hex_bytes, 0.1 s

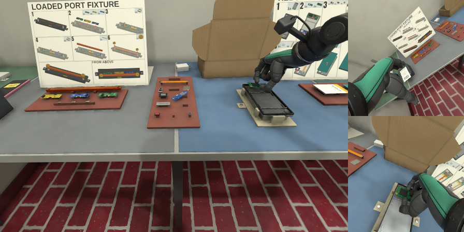R 256 246 441, -28 96 2, 5 0 100, 14, tips 17 26 106, 18 65 107, 6 44 69, -10 41 61, -21 40 56. L -458 -50 142, 0 100 0, -6 0 -100, 96, tips 15 12 123, 21 -106 124, 4 -106 125, -13 -107 122, -28 -104 102. Base. Head 4 14. Camera 285, -2 63 78, 100 3 0

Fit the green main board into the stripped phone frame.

7F38008207FB80081BE05800800800800800800800800800800800800800800800800800800800800800000800800800800800800800800800800800800800800800800800800800800
